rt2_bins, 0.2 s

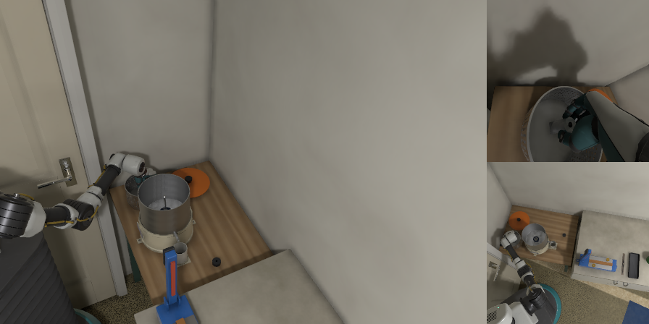R 622 -223 71, -13 -1 -99, 99 6 -14, 21, tips 16 28 125, 21 64 125, 4 64 125, -12 60 122, -28 61 110. Base. Camera -490 -912 1390, 73 16 -67, 28 -96 8

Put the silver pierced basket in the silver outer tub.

0 128 128 128 128 128 128 244 129 135 125 128 124 126 128 126 127 128 128 128 128 128 128 128 128 128
